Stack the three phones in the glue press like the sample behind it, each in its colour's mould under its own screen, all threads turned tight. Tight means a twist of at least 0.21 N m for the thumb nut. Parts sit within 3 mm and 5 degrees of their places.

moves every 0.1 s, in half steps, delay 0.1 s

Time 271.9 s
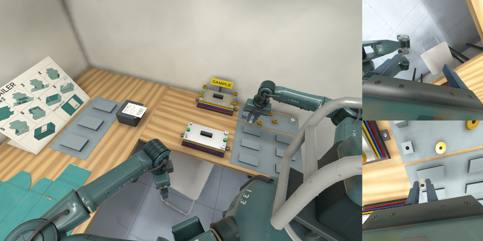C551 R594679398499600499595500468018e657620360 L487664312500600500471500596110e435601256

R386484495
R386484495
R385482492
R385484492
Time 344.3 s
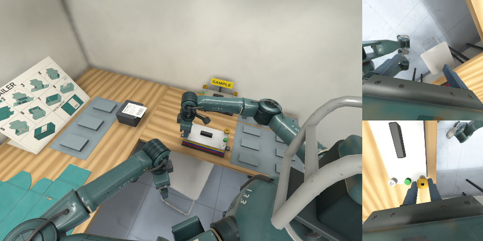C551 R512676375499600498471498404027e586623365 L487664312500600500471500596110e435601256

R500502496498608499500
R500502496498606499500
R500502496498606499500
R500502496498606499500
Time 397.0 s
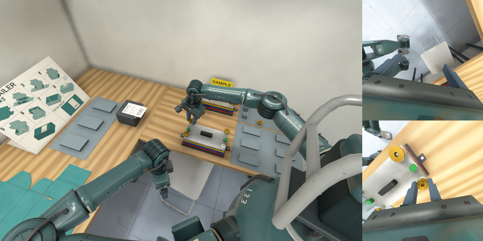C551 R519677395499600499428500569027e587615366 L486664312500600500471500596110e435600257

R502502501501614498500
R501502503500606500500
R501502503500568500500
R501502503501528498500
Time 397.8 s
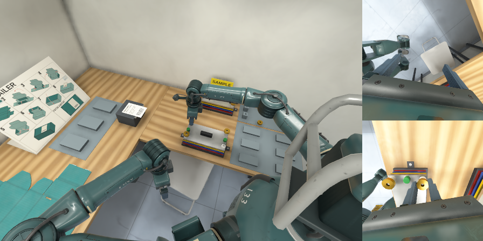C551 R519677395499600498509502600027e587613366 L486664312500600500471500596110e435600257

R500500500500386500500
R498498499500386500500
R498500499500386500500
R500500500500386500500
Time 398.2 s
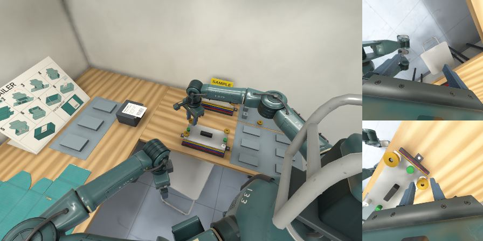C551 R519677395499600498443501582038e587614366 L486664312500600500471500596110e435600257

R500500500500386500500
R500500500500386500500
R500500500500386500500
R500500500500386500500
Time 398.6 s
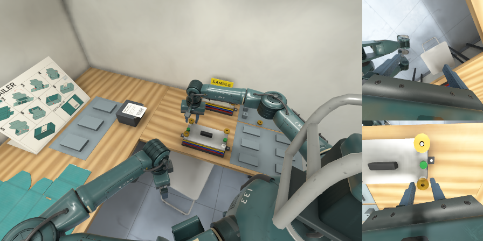C551 R519677395499600499400499503038e587615366 L486664312500600500471500596110e435600257

R500500500500386500500
R500500500500386500500
R500500500500386500500
R500500500500386500500
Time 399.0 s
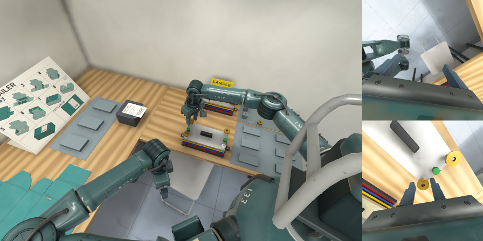C551 R519677395499600499430499429038e587616366 L486664312500600500471500596110e435600257

R500500500500388500500
R500500500500388500500
R500500500500386500500
R500500500500386500500
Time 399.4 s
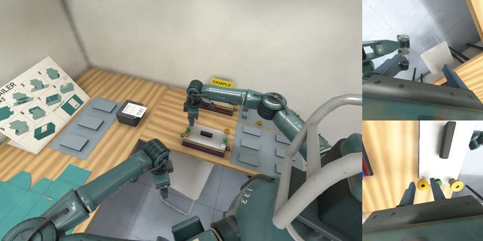C551 R519677395499600499493499400038e588616366 L486664312500600500471500596110e435600257

R500500500501386498500
R500500500501386498500
R498500499498386499500
R500500500498386499500
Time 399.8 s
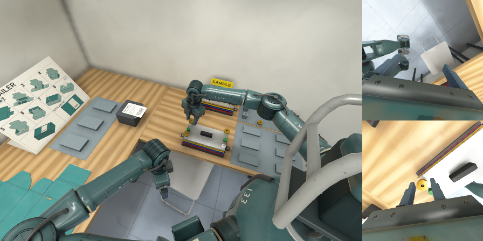C551 R519677395499600499576500435038e588617366 L486664312500600500471500596110e435600257

R500500500498386499500
R500500500500386500500
R500500500500388500500
R500500500500388500500
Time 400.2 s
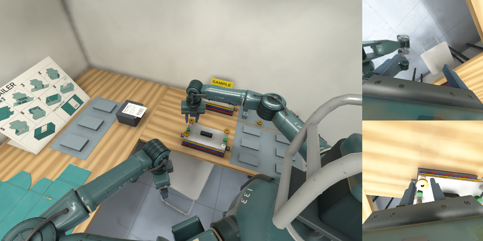C551 R519677395499600499599501511038e587617366 L486664312500600500471500596110e435600257

R500500500500386500500
R500500500500394500500
R500500500500432500500
hold
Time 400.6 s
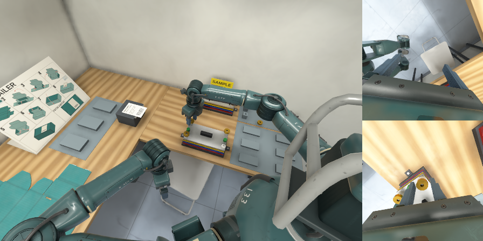C551 R519677395499600499564502577038e588617366 L486664312500600500471500596110e435600257

R500500500501496498500
hold
R500500500500508500482
R500500500500546500500
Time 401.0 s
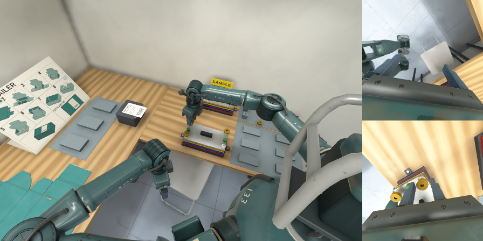C551 R519677395500600499560501580038e587617366 L486664312500600500471500596110e435600257

R500500500500586500500
R501500503500610500500
R501500503502614501500
R501500503502614501500
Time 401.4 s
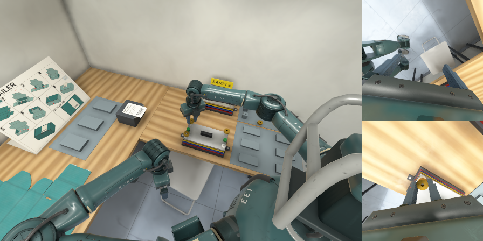C551 R519677395500600499595501530027e587617366 L486664312500600500471500596110e435600257

R501500503502614501492
R501500503502614501500
R501500503502614501500
R501502503502614501500
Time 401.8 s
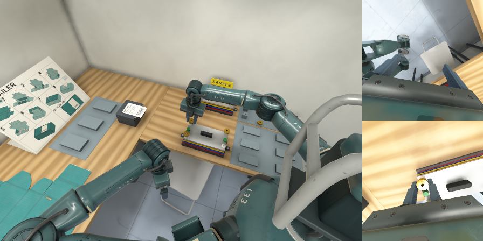C551 R519677395500600498587499451027e587617366 L486664312500600500471500596110e435600257

R501502503502614501500
R501502503502614501500e504490502 Le500502500
R501502503502614501500
R501502503503614499500
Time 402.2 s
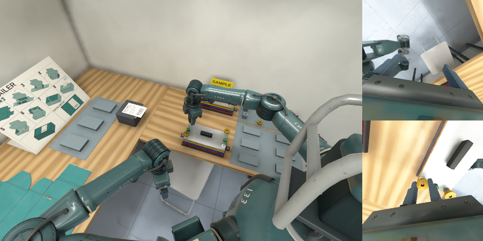C551 R519677395499600498534498406027e587617366 L486664312500600500471500596110e435600257

R502502501503614499500
R502502501503614499500
R502502501503614499500
R502502501503614499500
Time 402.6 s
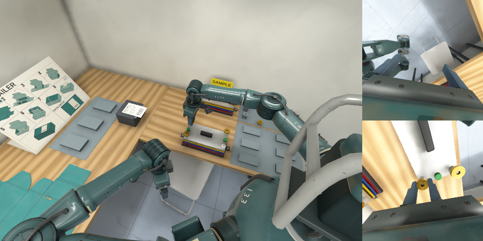C551 R519677395499600498445498417027e587616366 L486664312500600500471500596110e435600257

R502502501503614499500
R502502501501614498500
R502502501501614498500
R502502501501614498500
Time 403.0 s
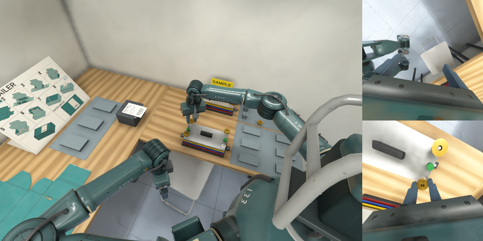C551 R519677395499600499404498473027e587615366 L486664312500600500471500596110e435600257

R502502501501614498500
R502502501501614498500
R502502501501614498500
R502502501500614500500
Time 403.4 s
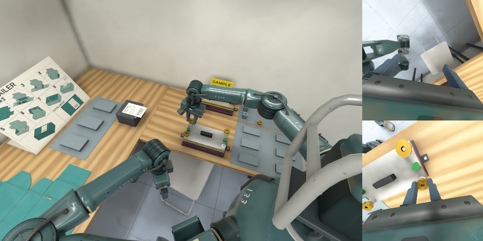C551 R519677395499600499415500552027e587615366 L486664312500600500471500596110e435600257

R502502501500614500500
R502502501500614500500e496492500
R500502500500606500500
R499502502500568500500
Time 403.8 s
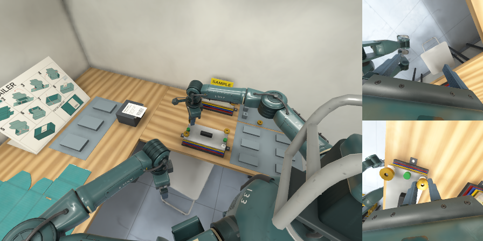C551 R519677395499600499490501600027e587614366 L486664312500600500471500596110e435600257

hold
hold
hold
R501502503500454500511
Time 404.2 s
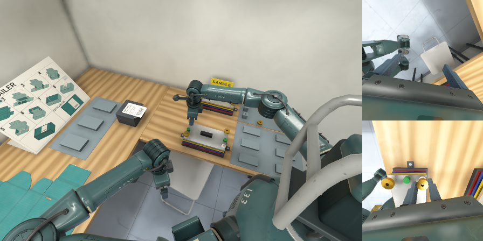C551 R519677395499600499511501599027e587613366 L487664312500600500471500596110e435600257

R501502503500408500500
R500500500500388500500
R498498499500386500500
R498498499500386500500
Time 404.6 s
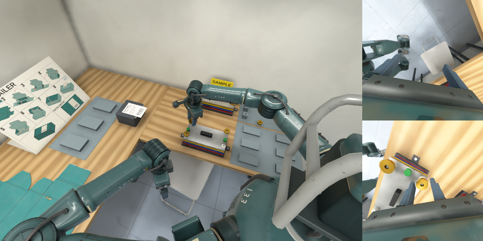C551 R519678396499600499460501592038e587614366 L486664312500600500471500596110e435600257

R498500499500386500500
R500500500500386500500
R500500500501386498500
R500500500501386498500
